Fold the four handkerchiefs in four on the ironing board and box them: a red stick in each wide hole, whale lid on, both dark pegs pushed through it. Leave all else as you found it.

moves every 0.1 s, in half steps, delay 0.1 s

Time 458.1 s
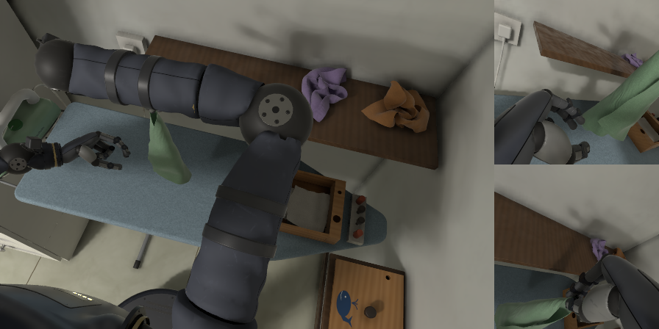C562 R464638357512599498567493574000t516539625i522550626m507549627r490543556l478542551e518587313 L433694355584546473469500405025t515473625i524433625m507433626r490460566l479461560e320651304

L510496509499518498500e518526504
L513494512499524498500
L519494516499528498500
L527494515499530498500
L532496512499528498500
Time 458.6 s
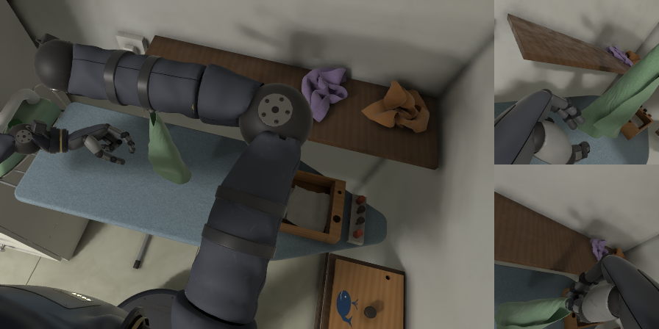C562 R464638357512599498567493574000t516539625i522550626m507549627r490543556l478542551e518587313 L437692358577545454449499414025t515473625i524433625m507433626r490460566l479461560e328660308

L533498507499524498500
L528498507499520498500
L521498505500514500500
L511498502500508500500
L504500500
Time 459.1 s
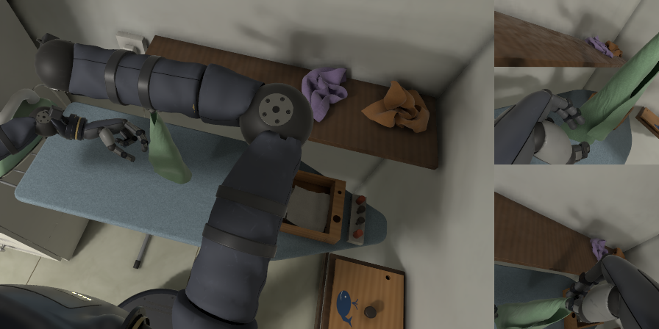C562 R464638357512599498567493574000t516539625i522550626m507549627r490543556l478542551e518587313 L444692359568544441435500424025t515473625i524433625m507433626r490460566l479461560e337663314

hold
hold
hold
L505500496
L510502492
L512502487
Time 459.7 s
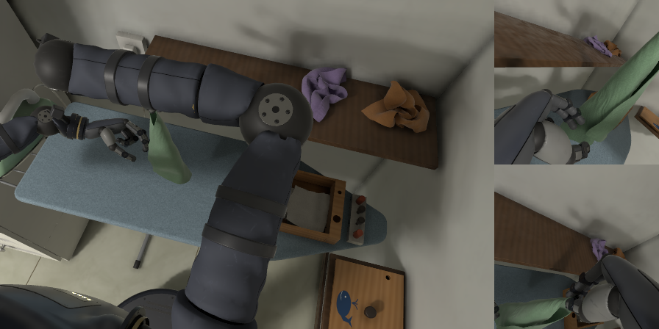C562 R464638357512599498567493574000t516539625i522550626m507549627r490543556l478542551e518587313 L444692359568544441435500424025t515473625i524433625m507433626r490460566l479461560e338664314

L513502484
L515502482
L515502482502500499500
L513504482
L512504481
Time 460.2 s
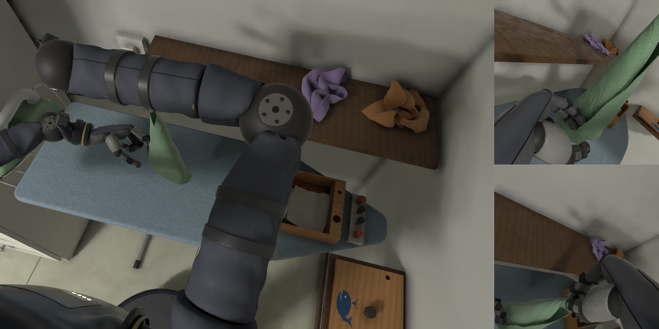C562 R464638357512599498567493574000t516539625i522550626m507549627r490543556l478542551e518587313 L448693354568544442435500424025t515473625i524433625m507433626r490460566l479461560e338665314

L509502484
L505500490
L502500495
hold
hold
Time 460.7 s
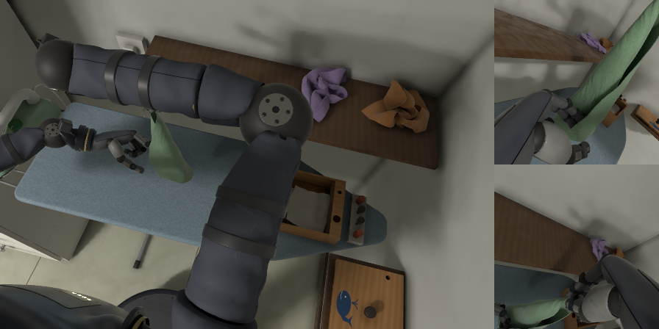C562 R464638357512599498567493574000t516539625i522550626m507549627r490543556l478542551e518587313 L450693351568544442435500424025t515473625i524433625m507433626r490460566l479461560e338665313

hold
Lt500498500i500501500m500501500
L503500501t500494500i500506500m500506500
L503500503
L504500505t500495500i500506500m500506500
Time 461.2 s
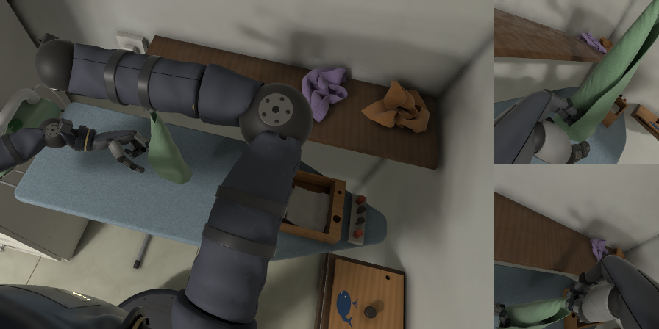C562 R464638357512599498567493574000t516539625i522550626m507549627r490543556l478542551e518587313 L450693351568544442435500424019t515470625i524436626m507436626r490460566l479461560e338665313

L504498505t500495500i500506500m500506500
L504498505t500495500i500506500m500506500
L503498503498502501500t500495500i500506500m500506500
L503498503t500495500i499506500m500506500
L504500505t500495500i499506500m500506500
